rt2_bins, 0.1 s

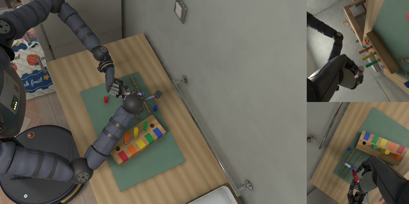R 574 59 217, -10 87 -48, 28 -44 -85, 16, tips 15 25 124, 15 69 125, 6 43 74, -10 40 66, -21 39 59. L 540 89 194, 83 -49 -26, 51 86 0, 5, tips 15 -33 124, 16 -60 125, 7 -45 63, -10 -42 56, -22 -41 51. Base. Camera 491 -528 1302, 13 45 -88, 99 -12 9

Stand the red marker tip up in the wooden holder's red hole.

0 128 128 128 128 128 128 212 128 128 128 128 128 128 128 128 128 128 128 128 128 128 128 128 128 128 128 128 128 255 128 128 128 128 128 128 128 128 128 128 128 128 128 128 128 128 128 128
